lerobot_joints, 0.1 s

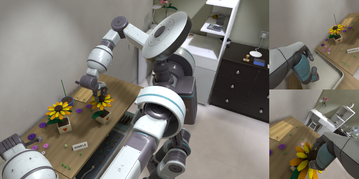R joints 114 34 -122 120 -92 100 4, 508 -187 237, 0 -1 -100, -18 -98 1, 45, tips 21 23 154, 33 87 154, 9 88 154. L joints 110 85 -100 112 91 -50 -3, 602 439 353, 0 0 -100, -87 49 0, 14, tips 24 -34 133, 26 -82 135, 9 -54 93. Torso joints 544. Base. Camera -88 828 1271, 24 -73 -64, -95 -31 0
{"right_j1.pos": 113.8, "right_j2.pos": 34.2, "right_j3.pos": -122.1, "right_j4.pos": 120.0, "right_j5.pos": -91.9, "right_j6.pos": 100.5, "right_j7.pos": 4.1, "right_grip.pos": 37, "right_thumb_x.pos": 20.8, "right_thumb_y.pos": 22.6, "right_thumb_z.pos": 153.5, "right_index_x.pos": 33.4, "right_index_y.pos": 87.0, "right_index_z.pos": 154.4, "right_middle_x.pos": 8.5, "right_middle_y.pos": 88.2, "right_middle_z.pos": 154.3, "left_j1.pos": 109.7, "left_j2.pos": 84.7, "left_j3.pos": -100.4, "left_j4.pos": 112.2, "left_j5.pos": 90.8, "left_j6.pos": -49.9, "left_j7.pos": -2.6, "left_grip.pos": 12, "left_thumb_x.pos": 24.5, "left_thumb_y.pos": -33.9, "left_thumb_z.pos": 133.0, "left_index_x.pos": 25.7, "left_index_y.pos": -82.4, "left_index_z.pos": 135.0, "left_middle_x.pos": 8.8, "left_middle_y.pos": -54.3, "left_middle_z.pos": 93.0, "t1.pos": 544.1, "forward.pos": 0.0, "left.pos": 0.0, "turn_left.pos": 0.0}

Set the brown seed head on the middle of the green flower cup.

{"right_j1.pos": 113.7, "right_j2.pos": 34.2, "right_j3.pos": -122.2, "right_j4.pos": 119.9, "right_j5.pos": -92.1, "right_j6.pos": 100.4, "right_j7.pos": 3.9, "right_grip.pos": 25, "right_thumb_x.pos": 21.2, "right_thumb_y.pos": 33.5, "right_thumb_z.pos": 152.3, "right_index_x.pos": 33.4, "right_index_y.pos": 82.8, "right_index_z.pos": 153.7, "right_middle_x.pos": 8.4, "right_middle_y.pos": 83.3, "right_middle_z.pos": 153.1, "left_j1.pos": 109.7, "left_j2.pos": 84.7, "left_j3.pos": -100.5, "left_j4.pos": 112.2, "left_j5.pos": 90.8, "left_j6.pos": -49.9, "left_j7.pos": -2.6, "left_grip.pos": 12, "left_thumb_x.pos": 24.5, "left_thumb_y.pos": -33.8, "left_thumb_z.pos": 133.0, "left_index_x.pos": 25.6, "left_index_y.pos": -82.2, "left_index_z.pos": 134.9, "left_middle_x.pos": 8.8, "left_middle_y.pos": -54.3, "left_middle_z.pos": 93.2, "t1.pos": 544.1, "forward.pos": 0.0, "left.pos": 0.0, "turn_left.pos": 0.0}
